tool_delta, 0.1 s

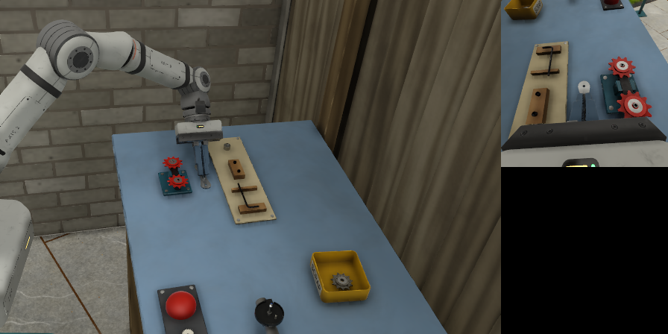R -23 890 1110, 19 72 -67, -96 0 -28, 4. Camera 910, 7 61 79, 99 -11 0

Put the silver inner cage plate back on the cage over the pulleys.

R502500498500500500496
